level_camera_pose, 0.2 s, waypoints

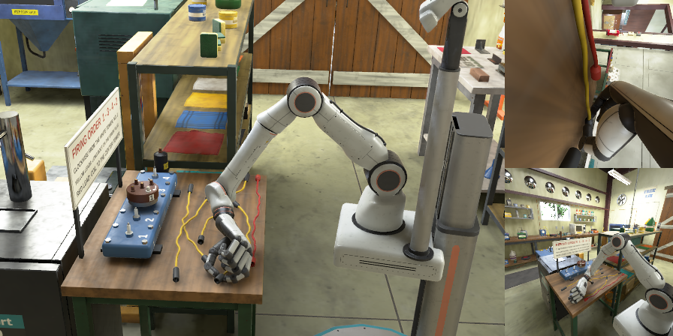R -79 999 1351, -44 53 -72, 86 0 -52, 6, tips 24 47 155, 25 87 157, 9 62 105, -14 57 94, -30 55 85. Base. Camera 1007, 1 43 90, 100 -2 0
R480750588456553428586500448006t500500500i500500500m500500500r500500500l500500500 B500500500

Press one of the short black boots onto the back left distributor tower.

R480750588456553428586500448000t502518492i503481491m500499494r500500494l501501494 B501500500
